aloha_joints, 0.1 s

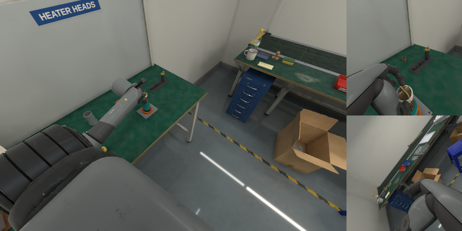R joints -21 44 36 129 -107 53 -93, 487 -316 438, 63 76 -20, 68 -65 -34, 96, tips 17 -13 122, 29 106 123, 6 107 125, -18 107 121. L joints -11 35 10 103 18 -59 70, 506 524 134, 34 -27 -90, -50 -87 7, 18, tips 17 -23 108, 26 -69 109, 6 -45 64, -13 -42 57. Torso joints 768. Base. Head 35 52. Camera 112 43 716, 51 35 -79, 57 -82 0
[-0.199, 0.611, 0.179, 1.805, 0.320, -1.035, 1.221, 0.19, 0.017, -0.023, 0.108, 0.026, -0.069, 0.109, 0.006, -0.045, 0.064, -0.013, -0.042, 0.057, -0.365, 0.770, 0.635, 2.246, -1.869, 0.927, -1.622, 1.00, 0.017, -0.013, 0.122, 0.029, 0.106, 0.123, 0.006, 0.107, 0.125, -0.018, 0.107, 0.121, 0.768, 0.000, 0.000, 0.000, 0.603, 0.909]

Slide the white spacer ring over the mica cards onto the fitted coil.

[-0.197, 0.598, 0.169, 1.779, 0.306, -1.006, 1.220, 0.03, 0.019, -0.032, 0.104, 0.025, -0.057, 0.104, 0.006, -0.045, 0.064, -0.013, -0.041, 0.057, -0.365, 0.770, 0.635, 2.246, -1.869, 0.927, -1.623, 1.00, 0.017, -0.013, 0.122, 0.029, 0.106, 0.124, 0.006, 0.107, 0.125, -0.018, 0.107, 0.121, 0.768, 0.000, 0.000, 0.000, 0.603, 0.909]
